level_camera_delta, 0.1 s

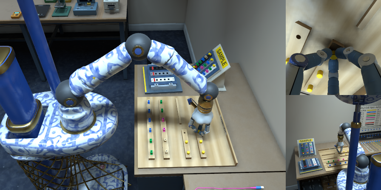R 253 921 680, 0 100 0, 100 0 2, 8, tips 0 -11 147, 11 6 147, -11 7 147. Base. Camera 962, -1 71 70, 100 1 0

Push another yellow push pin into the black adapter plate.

R500499500500500500492t500512493i485491490m516491490 B500500500
